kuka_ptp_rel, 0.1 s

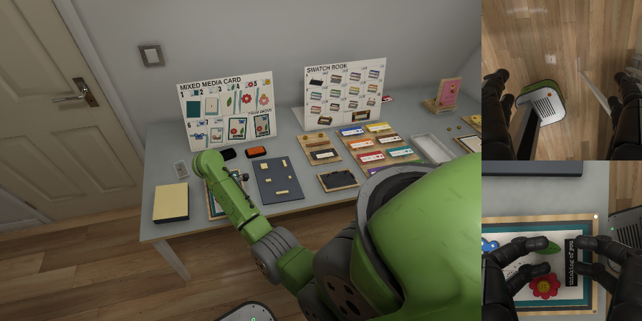R joints -9 -4 42 62 112 136 -31, 483 -207 832, -8 -30 -95, -97 26 0, 28, tips 18 -22 131, 18 22 131, -18 22 131, -18 -22 131. L joints 49 -20 85 51 125 145 -128, 363 511 985, 8 3 -100, 93 -37 6, 126, tips 18 74 147, 18 -74 147, -18 -74 147, -18 74 147. Torso joints 745. Base. Head -27 51. Camera 100 -33 1586, 56 -29 -78, -45 -89 0

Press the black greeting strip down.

R: PTP_REL {A1 0.07, A2 0.29, A3 -0.85, A4 0.04, A5 0.69, A6 -0.95, A7 0.75}
R: GRIP(27.8)
L: PTP_REL {A1 0.03, A2 -0.06, A3 0.04, A4 0.03, A5 0.00, A6 0.02, A7 -0.04}
